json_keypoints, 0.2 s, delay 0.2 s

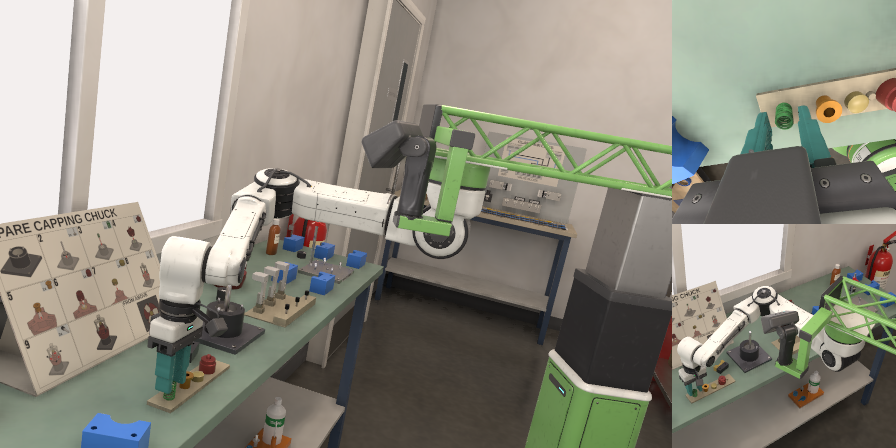R 811 235 43, -1 0 -100, -35 -94 0, 32. Base. Camera 626 1175 564, -6 -98 -20, -98 3 17
{"arm": {"points": [811.3, 234.6, 163.4, 819.6, 259.3, 43.3, 801.4, 210.1, 43.4]}, "base": [0.0, 0.0, 0.000]}

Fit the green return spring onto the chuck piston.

{"arm": {"points": [811.7, 234.7, 157.9, 814.3, 244.3, 37.9, 807.2, 225.2, 38.0]}}
